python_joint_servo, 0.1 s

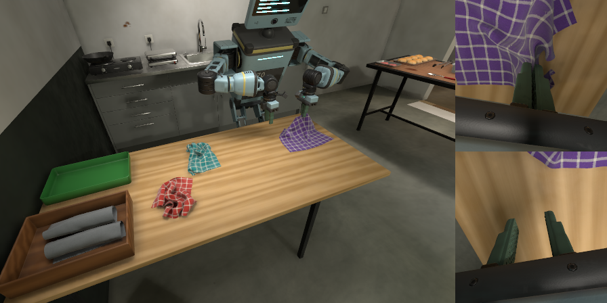R joints 109 41 -91 116 -96 85 -14, 435 -147 105, 1 5 -100, 100 0 1, 35. L joints 97 21 -74 100 -104 98 -15, 474 50 113, 0 -5 -100, -100 0 0, 2. Torso joints 424. Base. Camera 1365 -726 681, -76 27 -59, 36 93 -4
right.servo_j([1.896, 0.717, -1.587, 2.030, -1.673, 1.475, -0.252])
right.gripper.move(0.035)
left.servo_j([1.695, 0.370, -1.300, 1.739, -1.814, 1.718, -0.262])
left.gripper.move(0.002)
torso.move(0.424)
base.move(0.000, 0.000, 0.000)

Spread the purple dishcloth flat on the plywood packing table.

left.servo_j([1.666, 0.368, -1.322, 1.736, -1.847, 1.688, -0.264])
left.gripper.move(0.001)
